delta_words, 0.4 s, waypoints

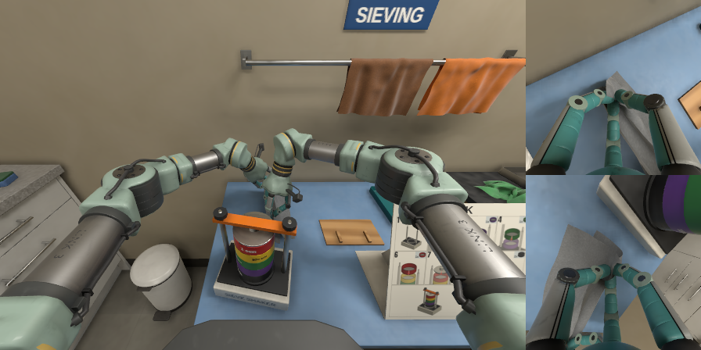R 25 477 436, -20 96 -20, -98 -21 -2, 3, tips 0 -13 143, 6 0 148, -8 -1 147. L 20 475 614, 46 78 43, 88 -47 -8, 0, tips 0 11 145, 5 -3 144, -6 -4 144. Base. Head 0 36. Camera 1386, 0 59 81, 100 0 0

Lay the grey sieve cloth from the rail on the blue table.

R left 69 down 48 near 3 tipnear 1 tipleft 3 open 7t500505498i479491486m520494488 L left 69 down 48 near 2 tipnear 1 tipleft 1t500491495i490506493m510506494 B500500500 E500499
